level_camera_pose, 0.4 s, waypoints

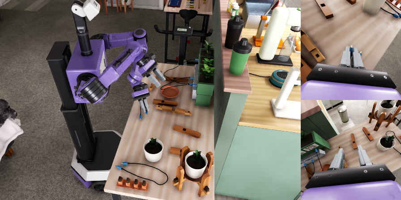R 44 797 1002, 64 68 -36, -50 0 -87, 42. L -37 1038 1035, 30 68 -66, -91 0 -41, 11. Base. Camera 1086, -1 68 73, 100 1 0
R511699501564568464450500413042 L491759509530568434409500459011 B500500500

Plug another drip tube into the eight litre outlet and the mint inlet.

R510701501562568461447500415042 L503740526530568434409500459000
